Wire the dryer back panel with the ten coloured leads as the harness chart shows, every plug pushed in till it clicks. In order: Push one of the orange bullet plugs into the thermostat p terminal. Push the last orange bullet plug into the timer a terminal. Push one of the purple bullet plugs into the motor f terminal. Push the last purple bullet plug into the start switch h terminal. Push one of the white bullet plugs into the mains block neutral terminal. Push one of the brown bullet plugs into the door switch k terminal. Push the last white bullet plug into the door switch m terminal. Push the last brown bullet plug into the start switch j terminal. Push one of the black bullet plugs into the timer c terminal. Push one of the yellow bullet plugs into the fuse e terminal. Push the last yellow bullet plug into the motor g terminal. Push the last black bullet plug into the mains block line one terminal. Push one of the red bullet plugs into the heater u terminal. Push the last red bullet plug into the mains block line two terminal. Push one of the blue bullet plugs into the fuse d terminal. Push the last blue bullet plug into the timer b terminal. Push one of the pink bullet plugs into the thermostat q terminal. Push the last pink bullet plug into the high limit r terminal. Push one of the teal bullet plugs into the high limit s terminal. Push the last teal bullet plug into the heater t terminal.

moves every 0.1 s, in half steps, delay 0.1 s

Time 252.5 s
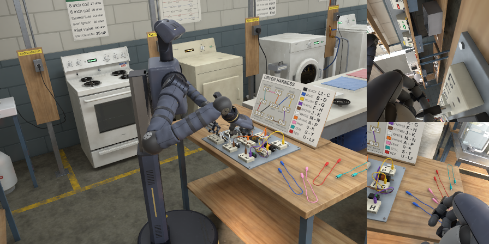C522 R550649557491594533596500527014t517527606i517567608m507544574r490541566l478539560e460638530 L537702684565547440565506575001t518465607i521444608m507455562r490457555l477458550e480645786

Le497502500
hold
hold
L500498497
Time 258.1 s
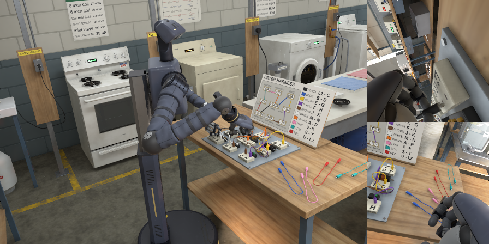C522 R550649557491594533596500527014t517527606i517567608m507544574r490541566l478539560e460638530 L538705684569545444565494576000t518465606i519444608m507454562r490456556l478458551e474650783

L500490497t504477485
L500490497t502481489i504519487
L500494497t502485492i504515490m500500499r499499498l500499499
L502498496t501490495i502511493
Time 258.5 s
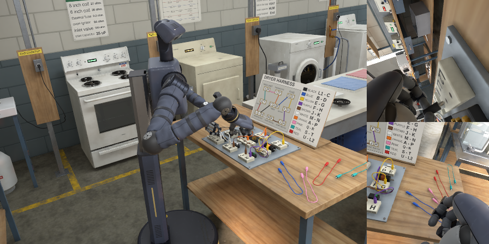C522 R550649557491594533596500527014t517527606i517567608m507544574r490541566l478539560e460638530 L538703683569545444565494576000t520464606i519444608m507454562r490456556l478458551e475650784

L502502499r500500499
L500506500r500501500l500500501
L500506500
L500506500i498512492m500500501r500500501
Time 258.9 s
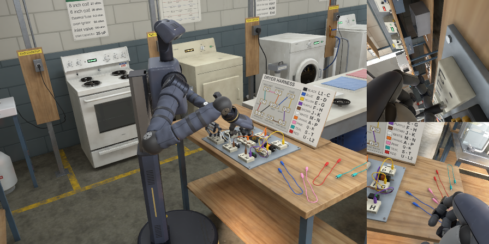C522 R550649557491594533596500527014t517527606i517567608m507544574r490541566l478539560e460638530 L539704683569545444565494576000t519465606i524445608m507454561r490457555l478458550e475651783

L500508500
L500508500
Lt502488494i503511493
Lt502485492i503514491
